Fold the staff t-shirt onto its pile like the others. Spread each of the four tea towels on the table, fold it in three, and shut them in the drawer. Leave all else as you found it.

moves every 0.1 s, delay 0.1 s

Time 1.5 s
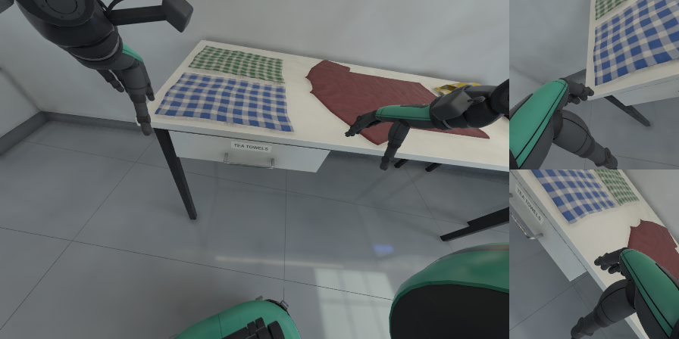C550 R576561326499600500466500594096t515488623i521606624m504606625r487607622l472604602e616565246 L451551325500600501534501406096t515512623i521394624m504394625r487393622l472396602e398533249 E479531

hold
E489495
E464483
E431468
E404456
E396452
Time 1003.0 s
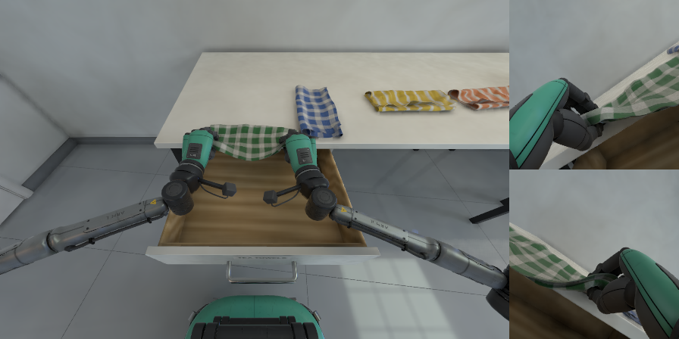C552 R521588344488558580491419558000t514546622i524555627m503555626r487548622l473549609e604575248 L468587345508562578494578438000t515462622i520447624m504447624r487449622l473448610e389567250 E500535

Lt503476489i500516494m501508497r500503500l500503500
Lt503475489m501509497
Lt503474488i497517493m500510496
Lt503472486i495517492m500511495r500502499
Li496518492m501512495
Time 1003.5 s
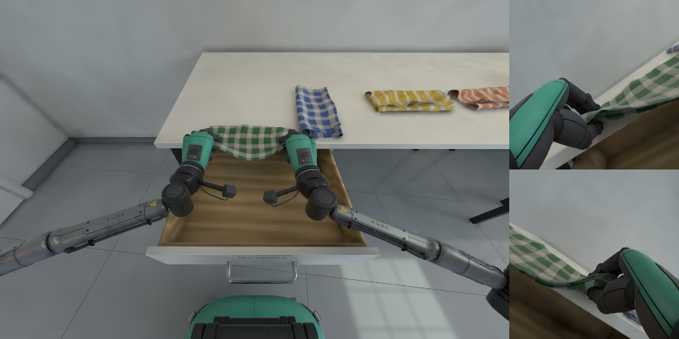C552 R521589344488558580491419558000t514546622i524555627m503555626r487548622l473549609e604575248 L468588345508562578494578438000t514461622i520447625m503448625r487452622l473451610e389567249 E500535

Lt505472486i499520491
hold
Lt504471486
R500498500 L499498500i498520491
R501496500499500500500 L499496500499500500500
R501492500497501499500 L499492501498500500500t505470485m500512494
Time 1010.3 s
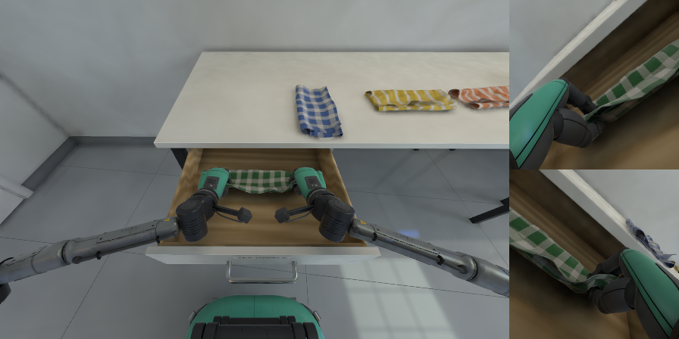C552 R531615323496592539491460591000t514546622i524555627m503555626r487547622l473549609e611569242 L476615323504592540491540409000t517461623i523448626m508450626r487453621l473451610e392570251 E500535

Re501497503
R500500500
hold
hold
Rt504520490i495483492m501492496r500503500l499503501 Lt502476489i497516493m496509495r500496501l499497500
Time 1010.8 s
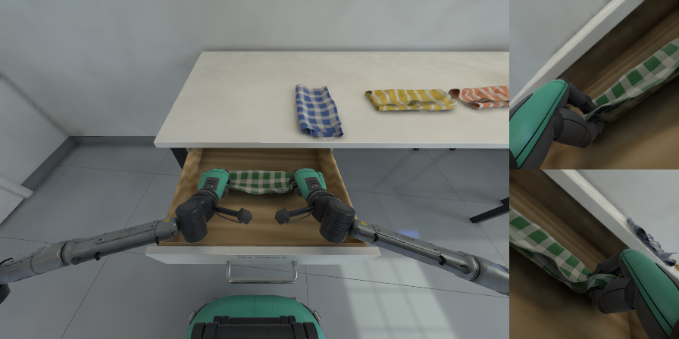C552 R531615323496592539491461592000t514546622i524555627m503555626r487547622l473549609e611568243 L476615323504592539491539408000t517461623i523448626m508450626r487453621l473451610e392570250 E500535

Rt502500498i497498497m501503498r500511501l497512501 Lt500494497i498500498m496496498r500489501l498491501
Rt501481502i498511499m501511499r499520501l497521501 Lt498512501i498485500m497483499r500479501l499479500
Rt501476503i500515500m501515500r500521501l500520500 Lt498518502i497481500r500478501l500483500
Rt500476503i499515499m501514500r501513499l501511499 Lt499520502i498482499m500486499r500487499l501489499
Rt500489501i500507499m500507500r501506499l502506499 Lt500510501i499492500m500492500r500494499l501493499
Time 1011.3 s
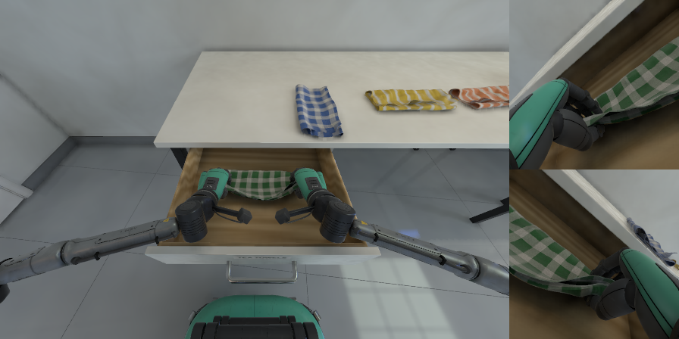C552 R531615323496592539491461592018t515532623i521565626m504565625r486566623l470568610e611568243 L476615323504592539491539408018t515469624i522436626m504436625r487434623l471433610e391570250 E500535

Rt500497500m500501500 Lt500502500i499498500m500496500
Rt500501500
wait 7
R500499499
hold
hold
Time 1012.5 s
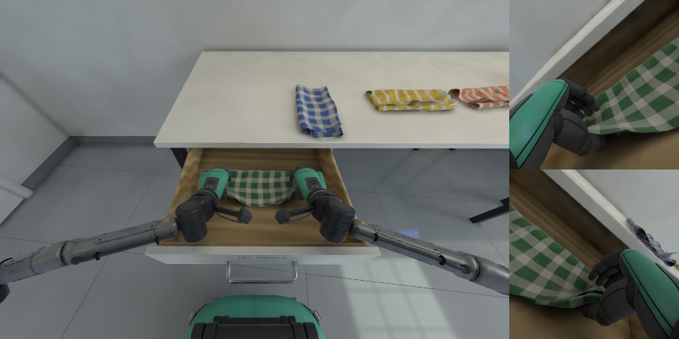C552 R531615323496592539491461592035t515522624i521572625m504571625r487572622l472574609e611568243 L476615323504592539491539408034t515478624i521428626m504429625r487428622l472426609e391570250 E500535

R500499499 L500499499
R500498497 L500498497
R500497494499500500500 L499498494499500500500
R500498492497500500500 L499498491497500500500
R500498489496500500500 L500498489496500501500
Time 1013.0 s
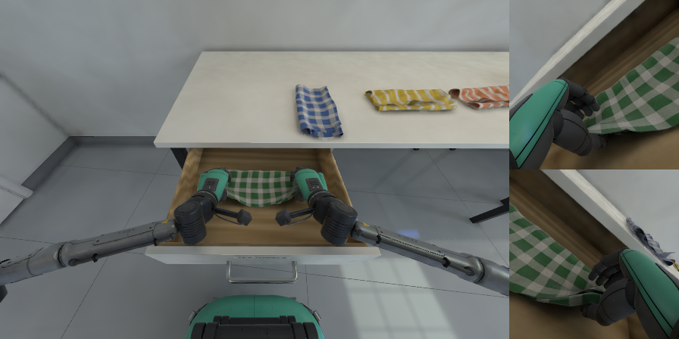C552 R531614321496593538491462592035t515522624i521572625m504571625r487572622l472574609e612568242 L476614321504592538491538408034t515478624i521428626m504429625r487428622l472426609e391570250 E500535

R500499486496500499500 L500498487496500501500
R500499485496500499500 L500499485496500500500
R500499485496500499500 L500499485496500500500e497496499
R500498485495500500500 L500499485495500501500
R499499485495500500500 L500498486495500501500
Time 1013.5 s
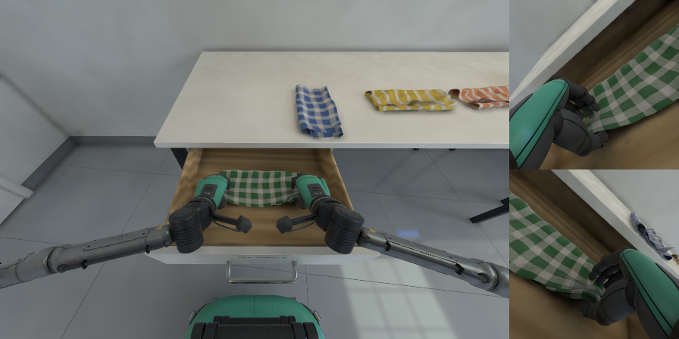C552 R531614313497595530490470595035t515522624i521572625m504571625r487572622l472574609e613566241 L476614313503595530491530405034t515478624i521428626m504429625r487428622l472426609e390568249 E500535

R499499486494500499500 L500498486494500501500
R500498486494500499500 L500498486494500501500
R500497488495500499500 L500498487495500500500
R500499489496500500500 L500499489496500500500
R500499492497500500500 L500499492497500500500
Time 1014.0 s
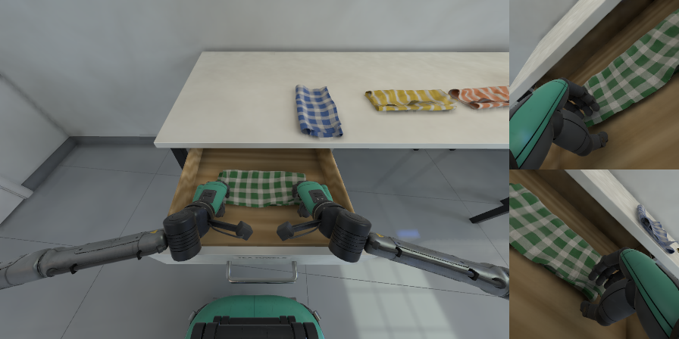C552 R531613306498598522490478597035t515522624i521572625m504571625r487572622l472574609e614565240 L476613306503598522490522403034t515478624i521428626m504429625r487428622l472426609e389568248 E500535

R500499495498500500500 L500499495
L500499498499500500500
hold
hold
R500496500499500500500t500497500i500503500m500504500r500504500l500504500 L500495501t500502500i500498500m500498500r500498500l500498500
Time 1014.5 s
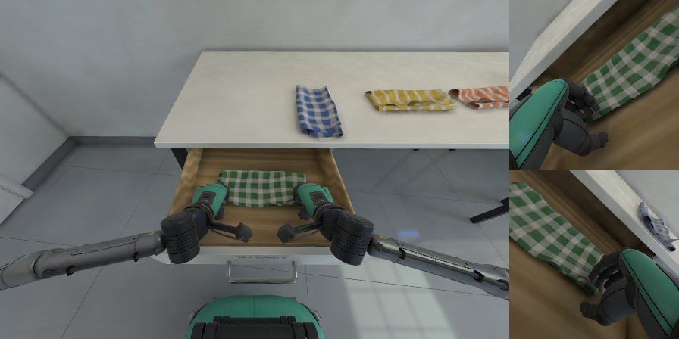C552 R531613305498598520490480597035t515522624i521572625m504571625r487572622l472574609e615565240 L476613305502598520490520402034t515478624i521428626m504429625r487428622l472426609e389568248 E500535

R500490501t500492500i500507500m500508500r500508500l500508500 L500490502499500501500t500508500i500492500m500492500r500492500l500493500
R500481504498500500500 L500481504498500501500t500513500i500487500m500487500r500487500l500487500
R500474506497500499500 L501473506497500500500t500516500i500485500m500485500r501486500l500485499
R500467510496500499500e499490516 L500466510496500500500t500511500r501490500l500490499e502488516
R501463512496500500500 L501463513496500500500e504487519
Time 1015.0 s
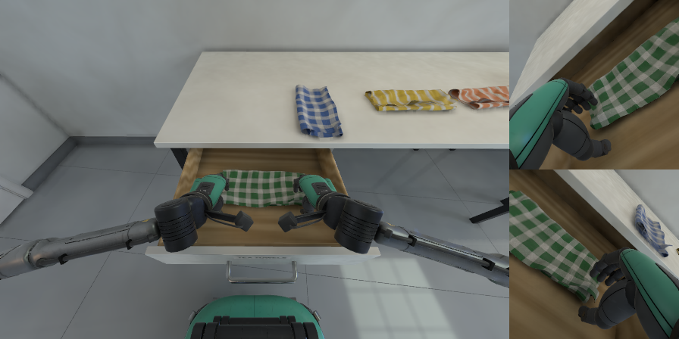C552 R531605307499599516490484598049t515515624i521579625m504579625r487579622l472582609e614564242 L476605307502599517490517402063t515492625i521414626m504414625r488414622l472411609e389566251 E500535

R504461516497500500500 L502461518497499500500m500498500r500498500e507488521
R508462518498500500500 L503461521498499501500
R512463520498500499500 L504462524498499501500
R514465521498500499500 L505465525498499500500
R516468521498500500500 L505469526498499500500
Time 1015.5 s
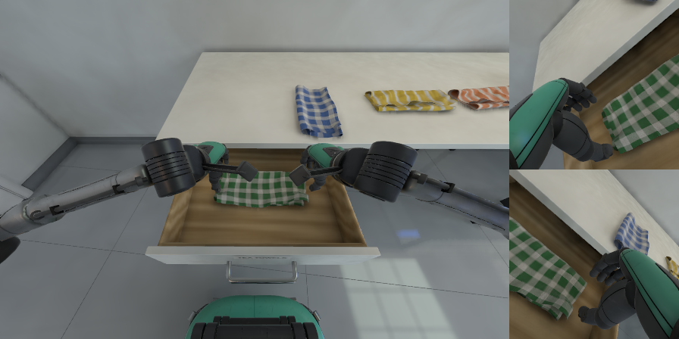C552 R535584316499599511490489599050t515514624i521579625m504579625r487579622l472582609e614556251 L477584318501599511492511401070t515496624i521411626m504411625r488410622l472409608e395560264 E500535

R518472521498499500500 L506472528497499500500
R523476521497498500500 L508476529497499500500
R526479521497498500500 L509479530498498500500
R528483519497498499500 L509483528498498500500e519489520
R527487516498498499500 L509486525498499500500
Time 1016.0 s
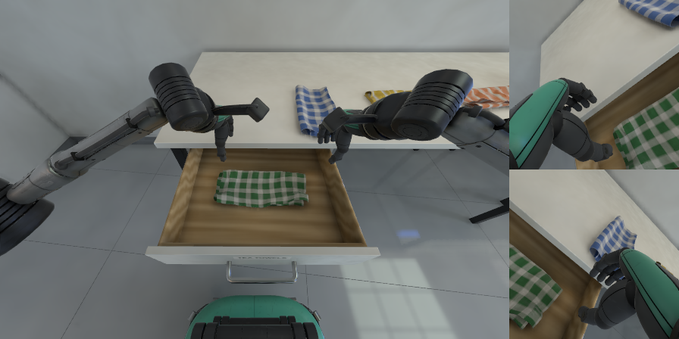C552 R545573326499600507487493599050t515514624i521579625m504579625r487579622l472582609e616551251 L480573331500600507494507400070t515496624i521411626m504411625r488410622l472409608e402557273 E500535

R521490512499498500500 L507491518499499500500
R514494507 L505495512
R506497503
L500499502500500500500
hold
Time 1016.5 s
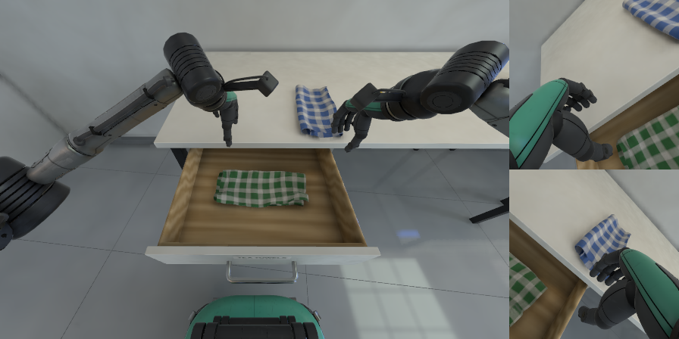C552 R553570330499600505485495599050t515514624i521579625m504579625r487579622l472582609e619547249 L483570338500600505495505400070t515496624i521411626m504411625r488410622l472409608e408554278 E500535

hold
B500499500
B500492500
B501479500
B502463499
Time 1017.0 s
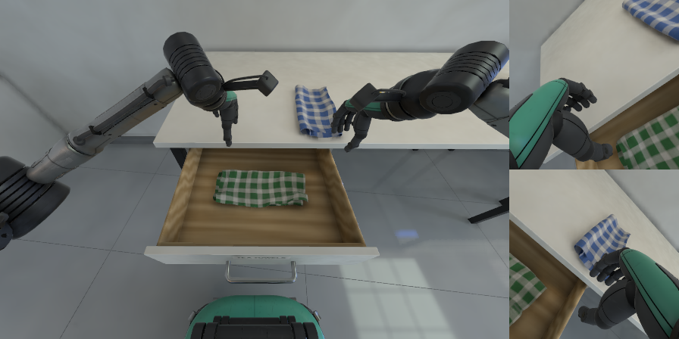C552 R553569330500600505485495599050t515514624i521579625m504579625r487579622l472582609e620547249 L483570338501600505495505400070t515496624i521411626m504411625r488410622l472409608e410554278 E500535

B504451499
B504443498
R502501500 B504441499
B503444499
B503453499
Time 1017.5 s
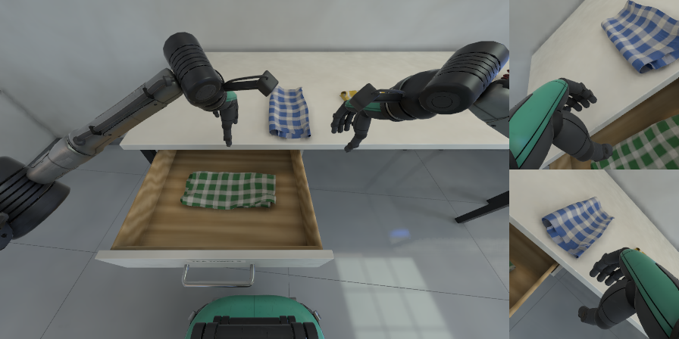C552 R553570330499600505485495599050t515514624i521579625m504579625r487579622l472582609e618547249 L483570338500600505495505400070t515496624i521411626m504411625r488410622l472409608e408554278 E500535

B503464499
B502479499
hold
hold
hold
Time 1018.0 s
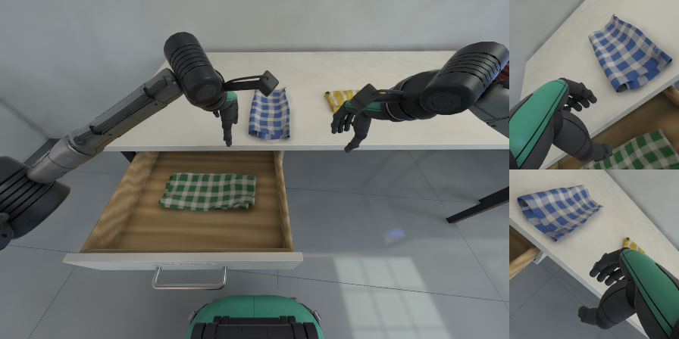C552 R553570330499600505485495599050t515514624i521579625m504579625r487579622l472582609e619547249 L483570338500600505495505400070t515496624i521411626m504411625r488410622l472409608e408554278 E500535

hold
hold
hold
hold
hold
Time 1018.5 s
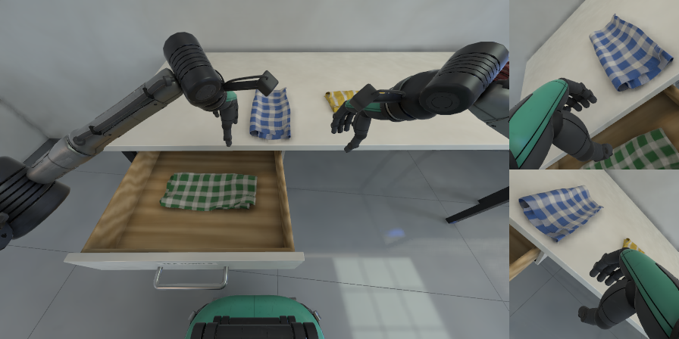C552 R553570330499600505485495599050t515514624i521579625m504579625r487579622l472582609e618547249 L483570338500600505495505400070t515496624i521411626m504411625r488410622l472409608e408554278 E500535

hold
hold
L504500503
L508500507
L515500514499500500500
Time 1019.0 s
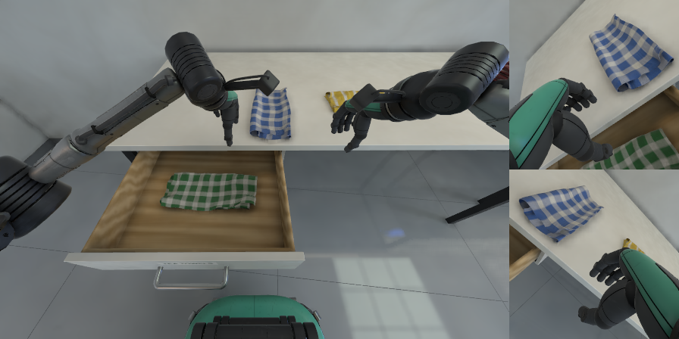C552 R553570330499600505485495599050t515514624i521579625m504579625r487579622l472582609e619547249 L485570339500600505495505400070t515496624i521411626m504411625r488410622l472409608e410554279 E500535

L522500520
L527501525499500500500
L530502527499499500500
L530503528499499500500
L529504528499500500500
